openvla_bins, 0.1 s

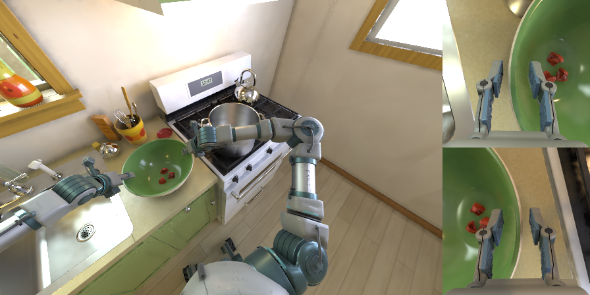R -152 20 697, -49 25 83, 83 -15 54, 36. L -393 129 610, -3 6 100, 83 -56 6, 36. Base. Head -30 50. Camera 664, 0 -64 -77

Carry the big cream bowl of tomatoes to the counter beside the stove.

128 127 127 128 128 128 104 128 128 128 128 128 128 103 128 128 128 128 128
